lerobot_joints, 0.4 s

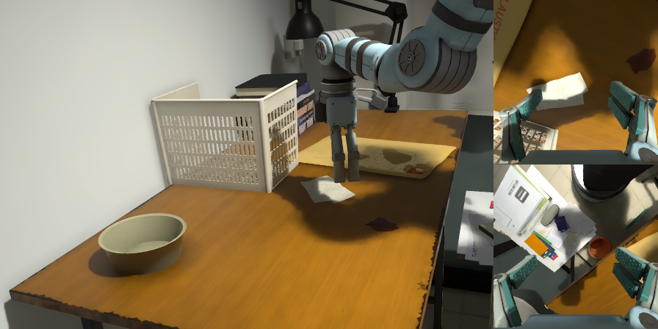R joints 33 0 80 0 -113 0, 454 -212 151, 0 0 -100, 0 100 0, 120. L joints 19 14 79 14 -98 66, 398 304 60, 0 0 -100, -94 35 0, 108. Torso joints 426. Camera -419 757 395, 90 -29 -32, -33 -94 -10
{"right_j1.pos": 33.0, "right_j2.pos": 0.0, "right_j3.pos": 79.8, "right_j4.pos": 0.0, "right_j5.pos": -112.8, "right_j6.pos": 0.0, "right_grip.pos": 100, "left_j1.pos": 18.9, "left_j2.pos": 14.5, "left_j3.pos": 78.6, "left_j4.pos": 13.7, "left_j5.pos": -97.8, "left_j6.pos": 66.4, "left_grip.pos": 90, "t1.pos": 426.0}

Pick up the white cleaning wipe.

{"right_j1.pos": 33.0, "right_j2.pos": 0.0, "right_j3.pos": 79.8, "right_j4.pos": 0.0, "right_j5.pos": -112.8, "right_j6.pos": 0.0, "right_grip.pos": 100, "left_j1.pos": 28.5, "left_j2.pos": 13.7, "left_j3.pos": 60.6, "left_j4.pos": 12.1, "left_j5.pos": -89.5, "left_j6.pos": 62.6, "left_grip.pos": 50, "t1.pos": 426.1}
